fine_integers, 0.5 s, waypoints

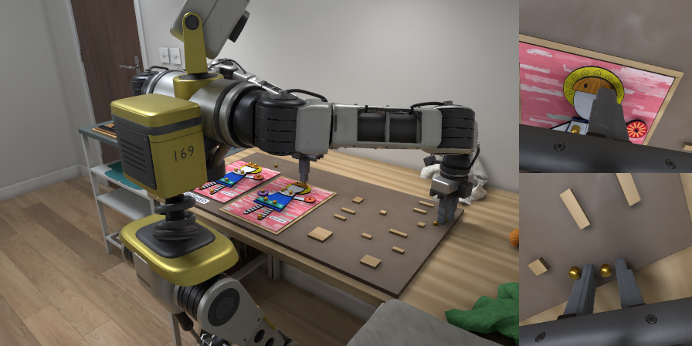R 534 -359 24, 0 0 -100, 98 -18 0, 25. L 426 37 57, 0 0 -100, 8 -100 0, 0. Base. Camera -427 -668 555, 63 67 -40, 72 -70 -3
53441,-35882,2400,-24139,-20104,5,2461,42633,3650,5725,31341,1304,43,0,0,0,0

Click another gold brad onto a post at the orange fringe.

53462,-35873,2202,-24115,-20107,30,2497,42640,3621,3968,31357,1297,5,0,-2,2,3
